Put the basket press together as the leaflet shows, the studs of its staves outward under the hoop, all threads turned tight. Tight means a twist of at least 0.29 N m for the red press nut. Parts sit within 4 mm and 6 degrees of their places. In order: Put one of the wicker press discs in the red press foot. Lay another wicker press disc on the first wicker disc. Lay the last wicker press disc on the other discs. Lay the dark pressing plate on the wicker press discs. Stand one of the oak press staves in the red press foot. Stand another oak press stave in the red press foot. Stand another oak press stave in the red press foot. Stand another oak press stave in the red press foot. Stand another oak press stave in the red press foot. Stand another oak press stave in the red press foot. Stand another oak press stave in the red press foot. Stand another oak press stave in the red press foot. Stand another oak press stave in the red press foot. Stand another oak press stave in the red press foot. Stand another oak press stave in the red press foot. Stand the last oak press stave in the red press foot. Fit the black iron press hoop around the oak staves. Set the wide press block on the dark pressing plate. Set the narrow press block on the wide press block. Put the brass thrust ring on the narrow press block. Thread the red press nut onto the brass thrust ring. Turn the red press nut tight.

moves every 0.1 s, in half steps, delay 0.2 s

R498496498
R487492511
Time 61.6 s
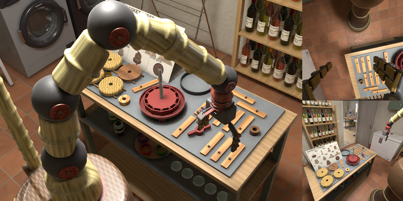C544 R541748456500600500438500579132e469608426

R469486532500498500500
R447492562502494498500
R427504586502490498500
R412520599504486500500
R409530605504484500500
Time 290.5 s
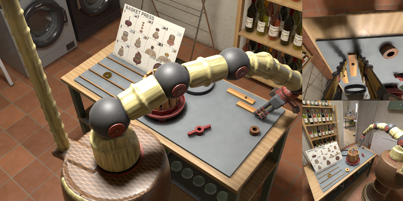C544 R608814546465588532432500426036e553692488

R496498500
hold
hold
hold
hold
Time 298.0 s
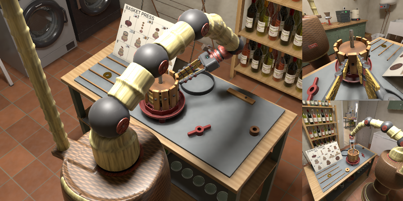C544 R516779572413546481479500598029e524677524

R496496498500500500510
R496496498500500500507
hold
R498498498
hold
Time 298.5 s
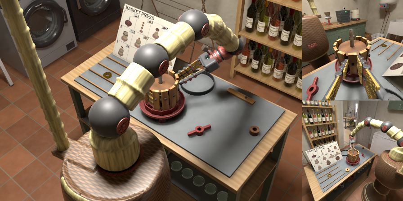C544 R516779572414546481479500598029e524677524

hold
hold
hold
R526486504502500500503
R555478509506494498500
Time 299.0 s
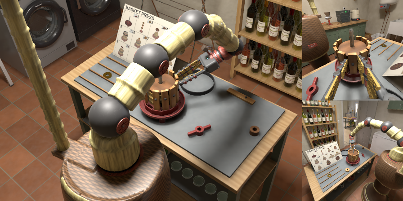C544 R516779571413546481479500598036e524677524

R574486504521474494500
R569504494537452489500
R563516487547438486500
R559522487549434486500
R559526489551434484500
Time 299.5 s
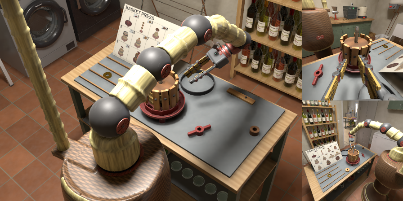C544 R531778572421554472458485589039e526683525

R561528491551434484500
R567526493551434484500
R571528496549432484500
R574528498551432484500
R578528498551432484500
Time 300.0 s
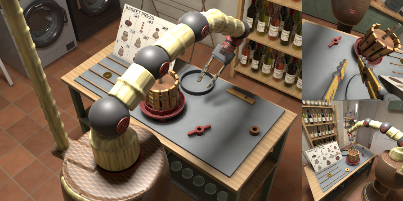C544 R547785570448578464416463540039e523677525

R584526499551434484500
R590526499551434484500
R598528500551434484500
R604530500551436484500
R610534501549438484500
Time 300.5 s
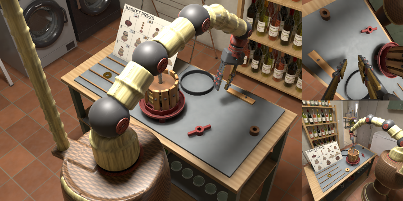C544 R568793571476595481408471472039e526668518

R608538499545444486500
R591540495533460489500
R565538495519478493500
R534528499508490497500
R510516499
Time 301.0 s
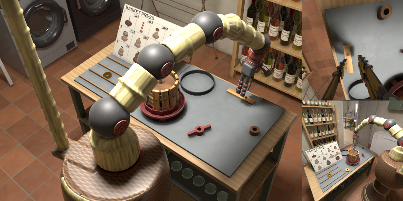C544 R594803571488599508429498429039e536675510

R498504498
Re505506506
hold
hold
hold
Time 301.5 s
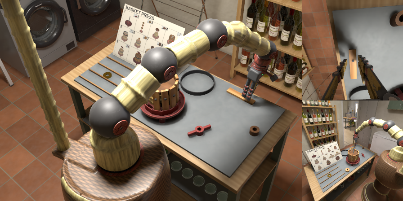C544 R597806571489599510431500427039e537677510

R496496500
hold
R494496502
hold
hold
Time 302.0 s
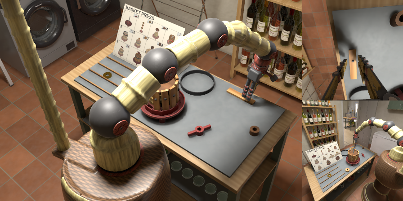C544 R597807571489599510431500427039e537677510

hold
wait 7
R498512496500500498500
R498528494
R497536494498500498500
R498526498500500498481
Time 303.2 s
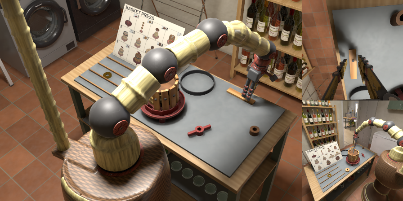C544 R597809571490599510431500427039e538679510

R498512500
R498502500
hold
hold
hold
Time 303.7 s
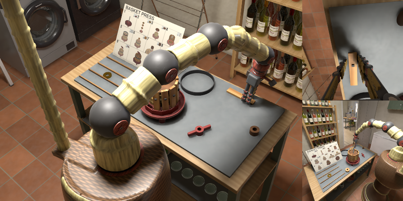C544 R598814571490599510431501427038e538682510

hold
hold
hold
R496464498
R492436495
